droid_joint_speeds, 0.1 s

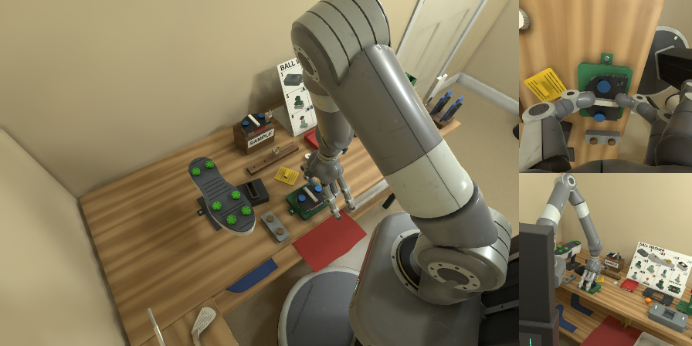R joints 5 45 -38 133 62 32 94, 343 -243 63, -1 1 -100, -92 40 1, 31, tips 0 -28 157, 30 124 157, 0 26 160, -30 120 161. Torso joints 845. Base. Camera 271 315 875, 28 -52 -81, -88 -48 0

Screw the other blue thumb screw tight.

[-0.27, -0.05, 0.06, -0.01, -0.55, 0.04, -0.27, 0.80, 0.000, 0.000, 0.000, 0.000, 0.000, 0.000, 0.000, 0.000, 0.000, 0.000, -0.009, 0.007, 0.000, 0.000, 0.000, 0.00]
